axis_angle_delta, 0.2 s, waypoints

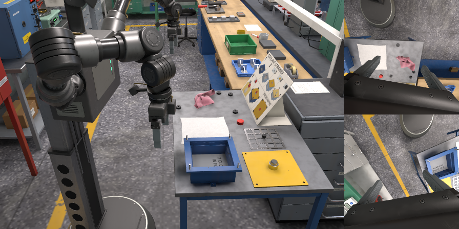R 451 -360 1263, 0 0 -100, 0 100 0, 110. L 346 475 1227, 0 0 -100, 0 100 0, 110. Base. Camera 626 -1100 1814, -16 83 -54, 98 17 -3

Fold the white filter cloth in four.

right position: 0.3 0.2 0.0; rotation: -0.47 0.88 0.09 0.2
left position: 0.1 0.2 -0.2; rotation: -0.68 0.73 -0.02 0.2
base: 1.6 0.1 4.1
